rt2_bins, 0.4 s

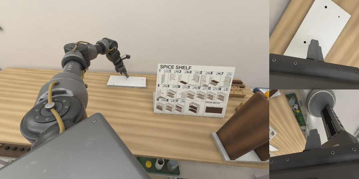R 379 -173 323, -26 23 -94, -67 -74 0, 0. L 544 668 64, 38 -19 -91, -43 -90 0, 0. Base. Head 49 42. Camera 105 64 587, 48 57 -67, 76 -65 0

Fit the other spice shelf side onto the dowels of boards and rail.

0 128 128 128 128 128 128 254 128 129 107 128 126 128 254 128 128 128 128 128
